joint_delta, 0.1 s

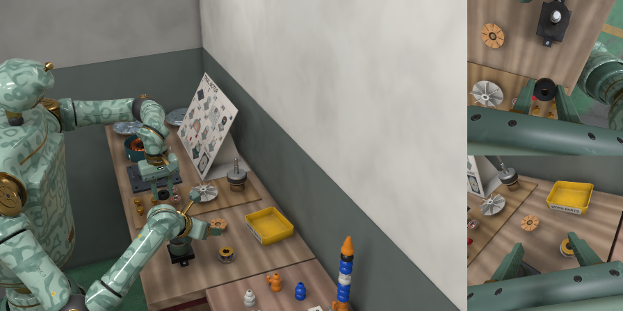R joints 43 28 -30 109 -148 81 -35, 567 -91 114, 48 63 -62, 80 -60 2, 76. L joints 94 19 -79 105 -138 125 149, 445 36 154, 1 1 -100, -96 -29 -2, 35. Torso joints 266. Camera 600 -1172 973, 5 86 -50, 100 -8 -4

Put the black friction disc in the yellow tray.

R501521498600491569531500 L502500500501500501501490
